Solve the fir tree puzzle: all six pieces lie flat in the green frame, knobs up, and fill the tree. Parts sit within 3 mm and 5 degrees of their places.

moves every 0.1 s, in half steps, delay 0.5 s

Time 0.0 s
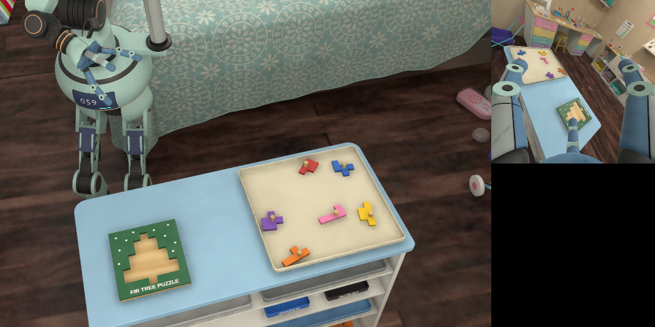C550 R421753537584528454452502412142t500418647i571541647m429541647e377674627

hold
B500501500
B501503502
B502507504
B503511506
B503514507
B504517509
B505521510
B506524512
B507526514
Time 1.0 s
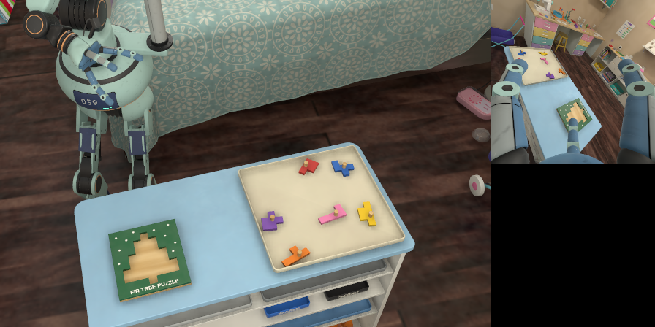C550 R423753537585528455453502412142t500418647i571541647m429541647e380674626

B507529515
B507531516
B508533517
B509534518
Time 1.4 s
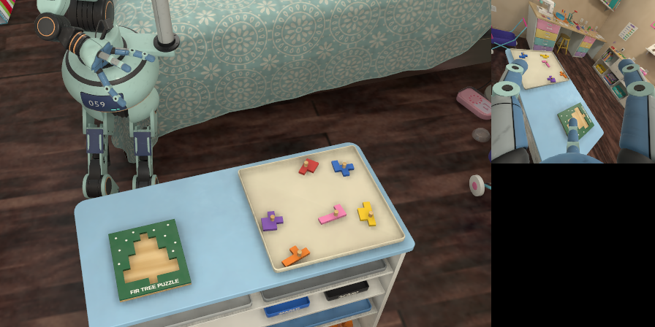C550 R433753536586528457455502411142t500418647i571541647m429541647e388674624

B509536519
B509538520
B509538520
B509538520
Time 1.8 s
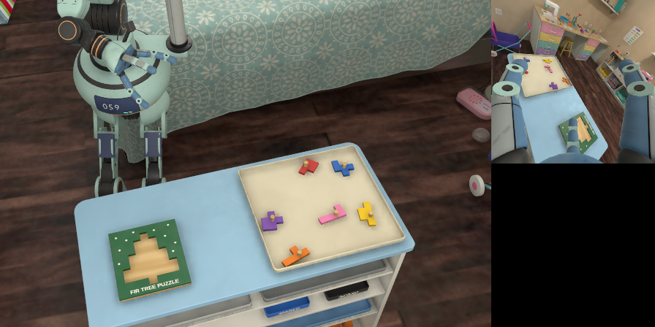C550 R450753535588528462459502409142t500418647i571541647m429541647e401674621

B509539520
B509539520
B509539520
B509538520
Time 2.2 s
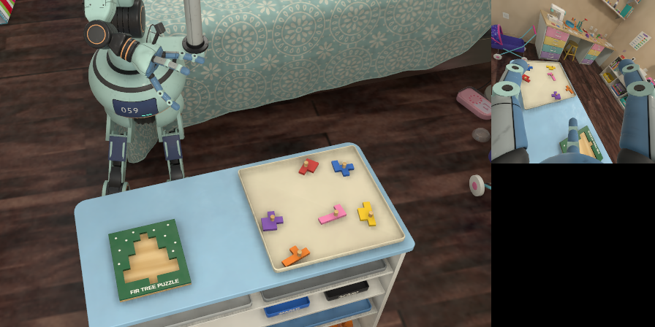C550 R471753534590528467465502406142t500418647i571541647m429541647e418674617

B509537519
B509535518
B508534517
B508532517
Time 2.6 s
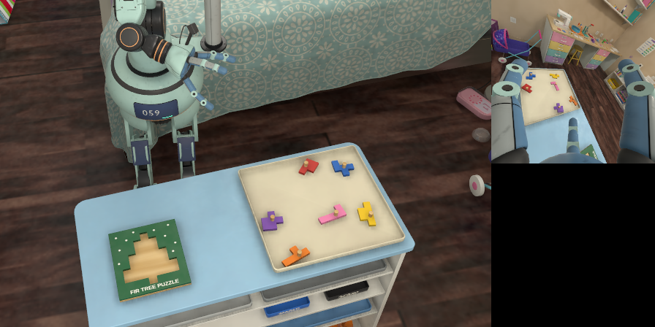C550 R493753535592529472471502404142t500418647i571541647m429541647e435674615

B507529516
B507527514
B506525512
B505522511
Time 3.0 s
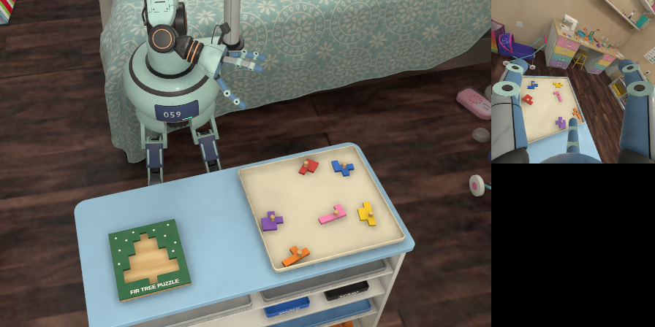C550 R514753538593528478476502403142t500418647i571541647m429541647e451674614

B504519510
B504515508
B503512506
B502509505
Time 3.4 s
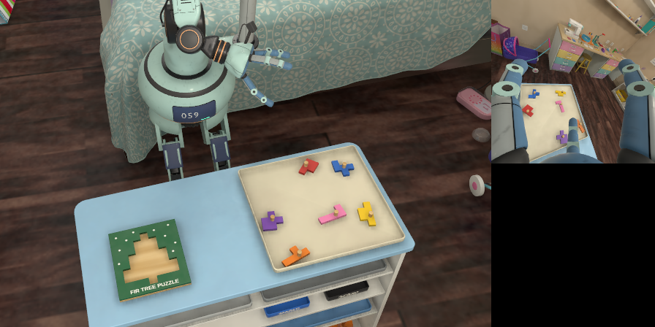C550 R530753540594528482481502402142t500418647i571541647m429541647e463674613

B502505503
hold
hold
hold
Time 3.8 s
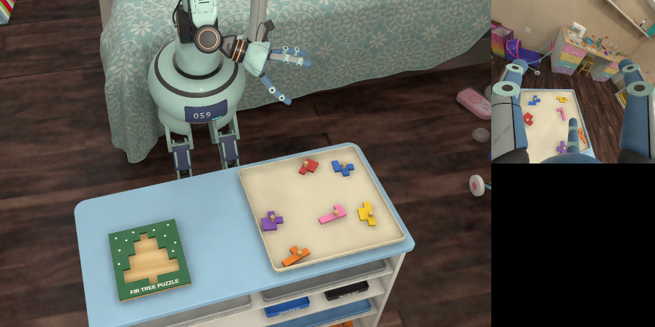C550 R540753542595528485483502401142t500418647i571541647m429541647e470674613

hold
hold
hold
hold
